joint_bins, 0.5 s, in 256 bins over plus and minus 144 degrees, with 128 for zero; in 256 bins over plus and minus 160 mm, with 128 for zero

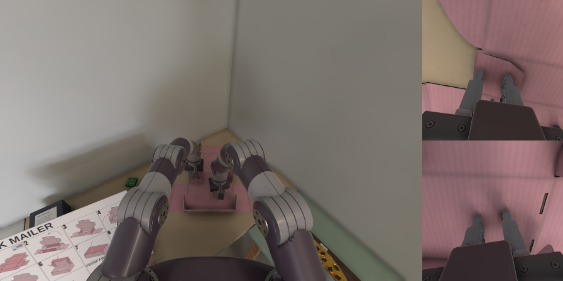R joints -20 54 22 78 0 27 8, 475 -35 15, 0 0 -100, 22 -97 0, 30. L joints -11 70 9 55 -3 46 14, 575 93 23, -1 4 -100, 1 -100 -4, 29. Torso joints 742. Base. Camera 22 -1 823, 72 0 -69, 1 -100 0

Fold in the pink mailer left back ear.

128 128 128 128 128 128 128 81 131 117 132 137 127 122 126 81 128 128 128 128
